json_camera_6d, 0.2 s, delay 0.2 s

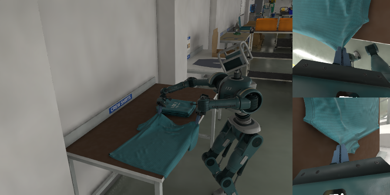R 115 138 2193, -24 93 -29, -45 -37 -81, 3. L 408 204 2004, -28 96 6, 52 10 85, 3. Base. Camera 1829, -5 -93 -37
{"right": {"position": [0.115, 0.138, 2.193], "rotation": [0.859, 0.059, -0.508, -0.454, -0.370, -0.811], "gripper": 0.003}, "left": {"position": [0.408, 0.204, 2.004], "rotation": [-0.804, -0.270, 0.530, 0.523, 0.104, 0.846], "gripper": 0.003}, "base": [0.000, 0.000, 0.000]}

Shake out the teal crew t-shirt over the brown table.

{"right": {"position": [0.115, 0.137, 2.193], "rotation": [0.859, 0.059, -0.509, -0.454, -0.369, -0.811], "gripper": 0.000}, "left": {"position": [0.408, 0.204, 2.004], "rotation": [-0.804, -0.270, 0.530, 0.523, 0.104, 0.846], "gripper": 0.005}, "base": [0.000, 0.000, 0.000]}
